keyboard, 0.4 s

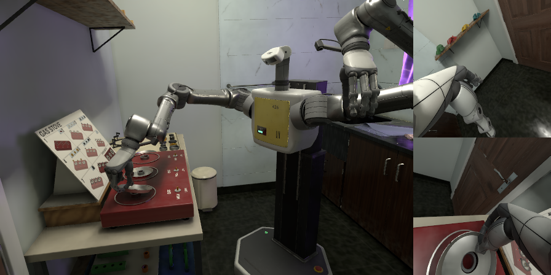R -307 415 797, 0 100 0, -58 0 -82, 0, tips 18 43 121, 20 57 123, 7 49 68, -11 46 60. L 370 128 660, 0 100 0, 21 0 98, 104, tips 9 10 133, 25 -112 135, 6 -113 135, -11 -113 131. Base. Camera 535, -1 28 96, 100 4 0

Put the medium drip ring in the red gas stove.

R> a4 f11 s6 thumb 0 -1 1 index 0 0 1
